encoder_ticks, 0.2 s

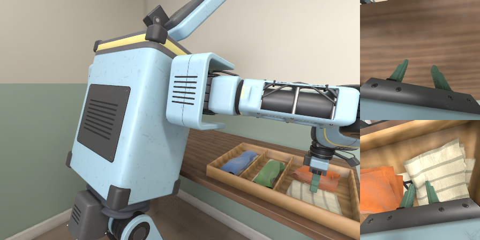R joints 99 81 -103 99 85 -70 -72, 397 -511 872, -1 0 -100, -100 -1 1, 29. L joints 100 64 -73 120 92 -101 36, 405 305 1040, 0 0 -100, 33 94 0, 60. Torso joints 470. Base. Camera -370 -511 1246, 74 64 -22, 66 -75 2
3179,2972,882,3177,3018,1255,1233,29,3181,2775,1223,3415,3092,904,2462,60,470,0,0,2048

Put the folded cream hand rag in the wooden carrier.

3218,2947,840,3147,3033,1260,1225,29,3181,2775,1222,3415,3092,904,2461,60,470,0,0,2048
